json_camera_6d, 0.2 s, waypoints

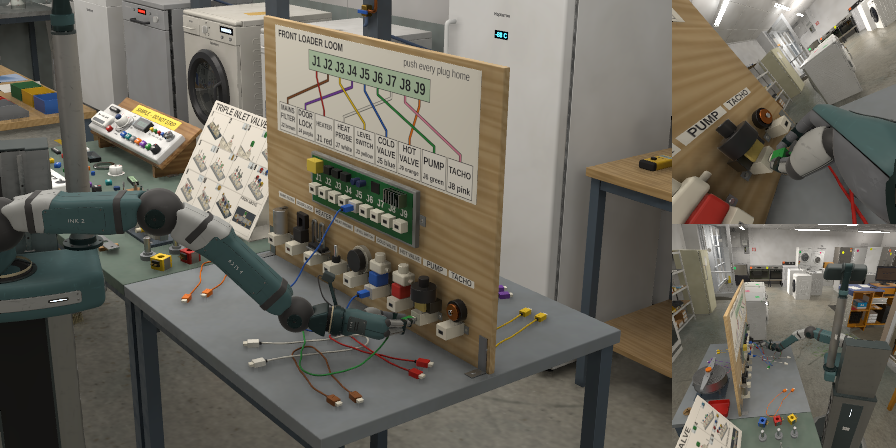R 149 204 2186, 81 -4 59, 57 31 -76, 4, tips 13 33 124, 15 60 126, 7 45 63. Base. Camera 995, -1 -94 -33
{"arm": {"position": [0.149, 0.204, 2.186], "rotation": [0.154, -0.950, -0.273, 0.572, 0.311, -0.759], "gripper": 0.004, "thumb": [0.013, 0.033, 0.124], "index": [0.015, 0.060, 0.126], "middle": [0.007, 0.045, 0.063]}, "base": [0.000, 0.000, 0.000]}

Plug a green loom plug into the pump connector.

{"arm": {"position": [0.151, 0.202, 2.188], "rotation": [0.164, -0.948, -0.271, 0.572, 0.316, -0.757], "gripper": 0.000, "thumb": [0.017, 0.051, 0.119], "index": [0.019, 0.040, 0.118], "middle": [0.007, 0.045, 0.063]}, "base": [0.000, 0.000, 0.000]}
